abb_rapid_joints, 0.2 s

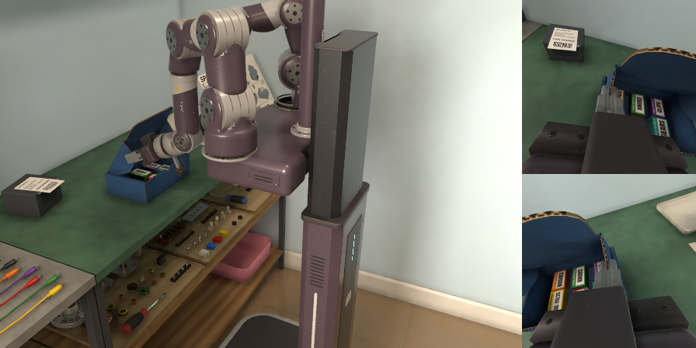R joints -27 4 87 87 30 -62 2, 450 -99 134, 90 -3 -44, -6 -100 -4, 2. L joints -27 5 86 89 30 -64 2, 450 103 138, 90 4 -43, 7 -100 4, 2. Torso joints 758. Base. Camera -491 1090 731, 41 -80 -44, -89 -46 0
T_ROB_R: MoveAbsJ [-27.3,4.0,86.7,87.4,29.8,-62.1,1.6], vmax, fine, tool0;
T_ROB_R: g_MoveTo 1.9;
T_ROB_L: MoveAbsJ [-26.8,4.6,85.8,88.7,29.7,-63.9,2.1], vmax, fine, tool0;
T_ROB_L: g_MoveTo 1.9;
Set_torso [757.9];
Set_base [0.0,0.0,0.0];

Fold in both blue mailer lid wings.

T_ROB_R: MoveAbsJ [-27.4,4.1,86.6,87.4,30.2,-62.1,1.5], vmax, fine, tool0;
T_ROB_R: g_MoveTo 0.0;
T_ROB_L: MoveAbsJ [-26.8,4.7,85.8,88.6,29.7,-64.0,2.2], vmax, fine, tool0;
T_ROB_L: g_MoveTo 16.9;
Set_base [0.1,0.0,0.0];
